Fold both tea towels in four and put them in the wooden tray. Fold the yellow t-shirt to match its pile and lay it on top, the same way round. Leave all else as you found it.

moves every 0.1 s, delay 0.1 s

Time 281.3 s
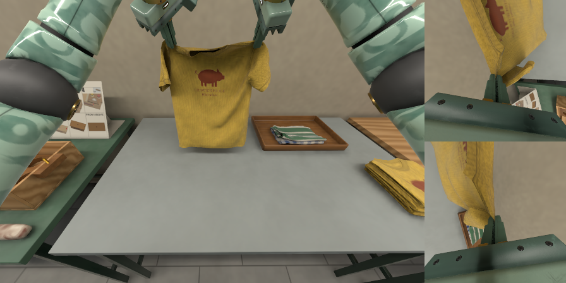C540 R533511376499574567482434573002e573515299 L471511377499574567440553440002e437520300 E500540

R500503522509503503500 L500503522509502502500
R501504522510503502500 L501504522510502501500
R501504522510502502500 L500504522510502501500
R500505522509500501500 L500505522510501500500
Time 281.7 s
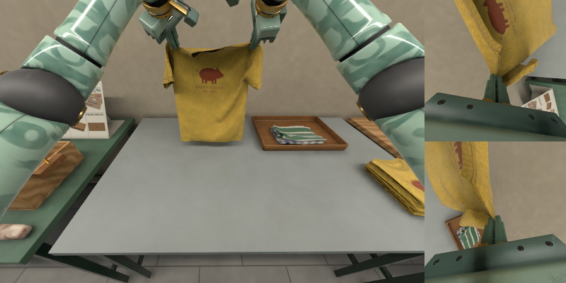C540 R533513387500564577489424564002e572519300 L471513388499564576436559450002e437523300 E500540

R500506522509500500500 L500506522510500500500
R500506520509500499500 L500506520509500500500
R500505515508500500500 L500505515507500500500
R500503509505500500500 L500503509505500500500
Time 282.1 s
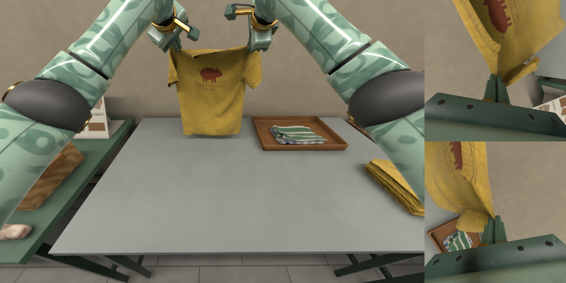C540 R533516398500553585489415552002e571524301 L471516398500553585436565460002e437527301 E500540

R500501504 L500500504
R500499500501500500500 L500499500
hold
hold
